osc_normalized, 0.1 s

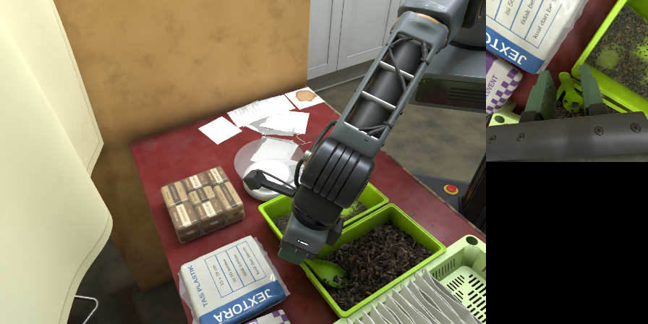R 327 589 779, 28 0 -96, 0 -100 0, 31. Camera 246 921 1281, 32 -67 -67, -93 -35 -8

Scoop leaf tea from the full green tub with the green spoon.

[0.001, 0.000, -0.008, 0.000, 0.000, 0.000, 0.34]
